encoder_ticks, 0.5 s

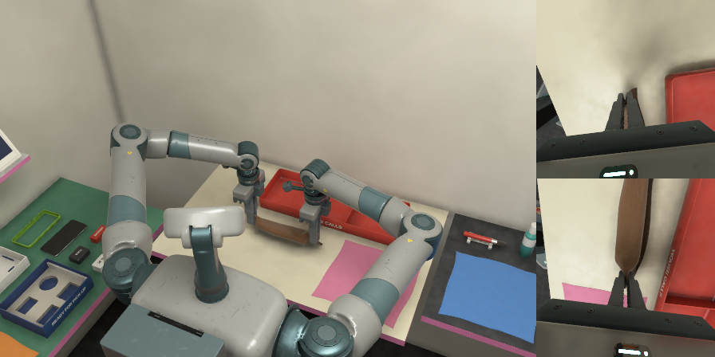R joints 85 16 -86 93 -95 93 -13, 602 -2 52, 0 0 -100, 100 -1 0, 7. L joints 104 39 -113 104 97 -74 -28, 601 216 52, 0 0 -100, 100 0 0, 7. Torso joints 615. Base. Camera -528 -451 1329, 67 36 -65, 44 -90 -4
3018,2228,1071,3109,969,3104,1906,7,3228,2492,767,3232,3152,1204,1727,7,615,0,0,2048

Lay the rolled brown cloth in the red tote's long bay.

3065,2176,1086,2874,988,3123,1715,7,3231,2402,799,3001,3215,1153,1590,8,616,0,0,2048
